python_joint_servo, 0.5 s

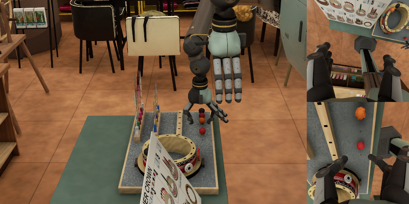R joints 83 55 -117 120 -63 -19 -25, 376 -271 880, 0 0 -100, -100 8 0, 50, tips 0 -35 145, 23 101 131, 0 33 147, -23 100 132. L joints 151 44 -121 131 -75 40 -100, 386 213 1258, 0 0 -100, 0 -100 0, 126, tips 0 76 145, 23 -74 147, 0 -74 147, -23 -74 147. Torso joints 847. Base. Camera 588 1218 1727, -2 -89 -45, -100 5 -5
right.servo_j([1.450, 0.967, -2.049, 2.094, -1.091, -0.339, -0.428])
right.gripper.move(0.050)
right.move_thumb(0.000, -0.035, 0.145)
right.move_index(0.023, 0.101, 0.131)
right.move_middle(0.000, 0.033, 0.147)
right.move_ring(-0.023, 0.100, 0.132)
left.servo_j([2.629, 0.775, -2.111, 2.278, -1.305, 0.706, -1.746])
left.gripper.move(0.126)
left.move_thumb(0.000, 0.076, 0.145)
left.move_index(0.023, -0.074, 0.147)
left.move_middle(0.000, -0.074, 0.147)
left.move_ring(-0.023, -0.074, 0.147)
torso.move(0.847)
base.move(0.000, 0.000, 0.000)

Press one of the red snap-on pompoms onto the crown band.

right.servo_j([1.413, 1.007, -2.065, 2.088, -1.050, -0.369, -0.445])
right.gripper.move(0.051)
right.move_index(0.023, 0.103, 0.129)
right.move_middle(0.000, 0.034, 0.147)
right.move_ring(-0.023, 0.103, 0.129)
left.servo_j([2.628, 0.774, -2.111, 2.277, -1.305, 0.705, -1.745])
